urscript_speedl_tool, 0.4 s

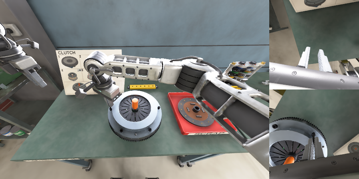R -117 350 255, 0 100 0, -84 0 54, 5. L -418 260 299, 0 100 -1, 94 -1 -34, 24. Base. Head 0 45. Camera 493, 0 71 71, 100 0 0

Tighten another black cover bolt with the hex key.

speedl(in_tool([0.006, -0.011, 0.000, -0.01, 0.00, 2.10]), a=5) # right
rq_move(255) # right
speedl(in_tool([0.000, 0.000, 0.000, 0.00, 0.00, 0.00]), a=5) # left
rq_move(200) # left
set_base([0.000, 0.000, 0.000])
set_head([0.00, 0.00])
